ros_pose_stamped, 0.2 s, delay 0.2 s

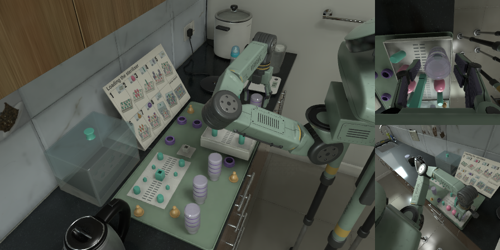R 441 -250 1006, 0 -1 -100, -97 26 0, 70. Base. Camera 461 786 1701, 20 -75 -64, -97 -24 -2
pose: {position: {x: 0.4415, y: -0.2498, z: 1.0064}, orientation: {x: 0.610, y: -0.793, z: 0.001, w: 0.004}}
gripper: {position: 0.0703}
base: {forward: 0.0000, left: 0.0000, turn_left: 0.000}

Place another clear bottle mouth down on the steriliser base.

pose: {position: {x: 0.4423, y: -0.2468, z: 1.0370}, orientation: {x: 0.609, y: -0.793, z: 0.002, w: 0.004}}
base: {forward: 0.0000, left: 0.0002, turn_left: 0.000}
